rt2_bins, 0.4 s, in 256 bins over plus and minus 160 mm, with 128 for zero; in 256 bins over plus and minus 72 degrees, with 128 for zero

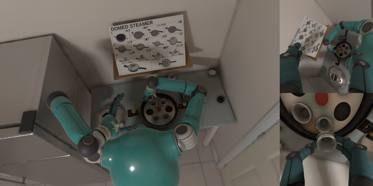R 434 -92 971, 17 11 -98, -50 87 1, 44, tips 0 -31 145, 12 31 147, -12 31 147. L 103 10 1434, 70 -55 -45, -67 -29 -68, 126, tips 0 75 145, 12 -74 147, -12 -74 147. Base. Camera -279 -93 2178, 53 5 -85, -11 -99 -12

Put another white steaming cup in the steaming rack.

0 72 140 112 129 130 128 195 128 128 128 128 128 128 128 128 128 128 128 128 128 128 128 0 128 128 128 128 128 128 128 128 128 128 128 128
